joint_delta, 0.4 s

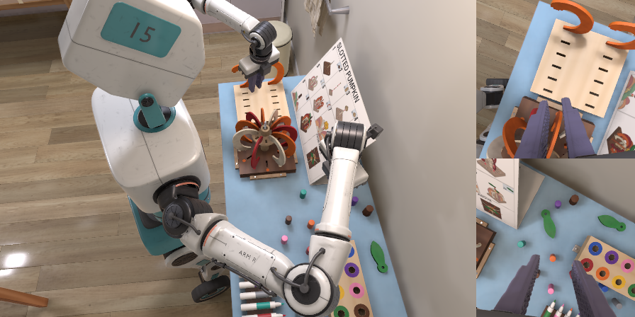R joints 120 59 -100 109 -76 95 -130, 443 -280 303, 14 0 -99, 0 -100 0, 47. L joints 108 39 -103 106 -79 95 -15, 429 201 216, -3 17 -98, 99 17 0, 19. Torso joints 392. Base. Camera 83 -537 1138, 16 47 -87, 91 -41 -6

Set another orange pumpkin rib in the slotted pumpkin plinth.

R501499500499500501500500 L499629480485494479621500 B500500500
